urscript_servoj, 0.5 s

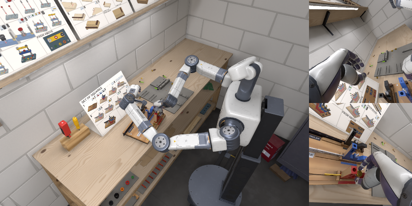R joints 94 17 -109 102 57 -88 119, 549 -46 92, 0 0 -100, 87 -49 0, 12, tips 14 27 124, 16 65 125, 6 44 69, -9 40 61, -21 40 55. L joints 74 20 -57 59 120 -58 -60, 683 -19 266, 11 -57 -82, -14 80 -58, 18, tips 15 -31 124, 21 -64 125, 4 -63 125, -12 -64 122, -27 -66 110. Torso joints 731. Base. Camera 172 970 1253, 26 -67 -70, -93 -36 -1
servoj([1.6454, 0.3007, -1.9107, 1.7811, 0.9919, -1.5417, 2.0834]) # right
rq_move(223) # right
set_thumb([0.014, 0.027, 0.124]) # right
set_index([0.016, 0.065, 0.125]) # right
set_middle([0.006, 0.044, 0.069]) # right
set_ring([-0.009, 0.040, 0.061]) # right
set_little([-0.021, 0.040, 0.055]) # right
servoj([1.2976, 0.3435, -0.9976, 1.0229, 2.0968, -1.0083, -1.0411]) # left
rq_move(207) # left
set_thumb([0.015, -0.031, 0.124]) # left
set_index([0.021, -0.064, 0.125]) # left
set_middle([0.004, -0.063, 0.125]) # left
set_ring([-0.012, -0.064, 0.122]) # left
set_little([-0.027, -0.066, 0.110]) # left
set_torso([0.731])
set_base([0.000, 0.000, 0.0000])

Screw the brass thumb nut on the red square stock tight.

servoj([1.7604, 0.5585, -2.0609, 1.8767, 1.0070, -0.7193, 1.0536]) # right
rq_move(220) # right
set_thumb([0.015, 0.027, 0.124]) # right
set_index([0.015, 0.067, 0.125]) # right
set_middle([0.006, 0.044, 0.073]) # right
set_ring([-0.009, 0.040, 0.065]) # right
set_little([-0.021, 0.039, 0.059]) # right
servoj([1.3013, 0.3434, -0.9974, 1.0206, 2.0973, -1.0111, -1.0376]) # left
rq_move(206) # left
set_torso([0.728])
set_base([0.000, 0.000, 0.0001])
